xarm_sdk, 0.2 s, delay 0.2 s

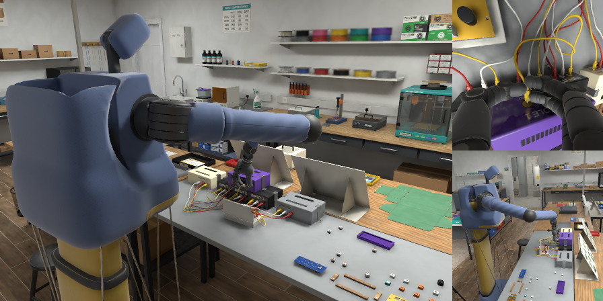R 807 -14 108, 10 30 -95, 21 93 31, 0, tips 0 -13 158, 15 3 159, -15 13 160. Base. Camera -710 -1027 890, 77 56 -30, 59 -81 -1
arm.set_servo_cartesian([806.6, -14.4, 108.2, 161.7, 1.8, 166.7])
arm.set_gripper_position(0)
arm.move_thumb(0.0, -12.9, 157.7)
arm.move_index(15.2, 3.4, 158.9)
arm.move_middle(-15.2, 12.8, 160.1)
base.move(0.0, 0.0, 0.0)

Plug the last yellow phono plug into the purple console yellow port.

arm.set_servo_cartesian([817.0, -16.4, 108.4, 161.7, 1.8, 166.6])
arm.move_thumb(0.0, 2.7, 147.8)
arm.move_index(15.2, -7.6, 152.1)
arm.move_middle(-15.2, -1.6, 152.3)
